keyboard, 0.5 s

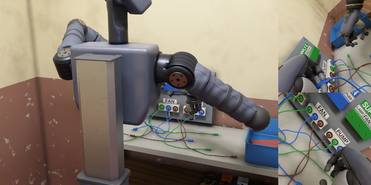R 244 551 1412, 9 99 5, 11 -6 99, 9, tips 17 30 106, 18 64 108, 7 44 75, -10 40 66, -22 39 60. L 95 460 1579, 34 94 5, -93 33 16, 0, tips 17 -37 105, 19 -56 107, 6 -45 63, -11 -43 56, -22 -42 51. Base. Camera 673, 0 28 96, 100 2 0

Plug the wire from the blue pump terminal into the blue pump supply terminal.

R> f76 s1 k1 e5 L> d38 f13 w18 i1 e8 l2
